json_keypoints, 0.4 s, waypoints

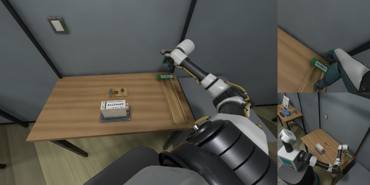R 483 -580 171, 3 5 -100, 88 -47 0, 96, tips 15 -12 123, 21 106 124, 4 106 125, -12 107 122, -28 105 102. Base. Head -34 49. Camera 79 -71 659, 52 -36 -78, -56 -83 1
{"arm": {"points": [479.6, -586.5, 291.3, 431.5, -553.1, 171.5, 534.0, -607.3, 171.4], "thumb": [14.7, -12.0, 122.7], "index": [21.3, 106.1, 124.1], "middle": [4.4, 105.8, 124.8], "ring": [-12.2, 106.8, 122.0], "little": [-28.1, 104.6, 102.0]}, "base": [0.0, 0.0, 0.000], "head": [-0.598, 0.849]}

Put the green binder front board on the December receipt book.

{"arm": {"points": [479.0, -587.8, 291.1, 431.1, -554.1, 171.4, 533.6, -608.5, 171.2], "thumb": [14.8, -12.1, 122.7], "index": [21.2, 106.0, 124.2], "middle": [4.4, 106.0, 124.7], "ring": [-12.1, 106.7, 122.1], "little": [-28.0, 104.9, 102.4]}, "base": [-4.8, -45.2, 0.026], "head": [-0.597, 0.849]}
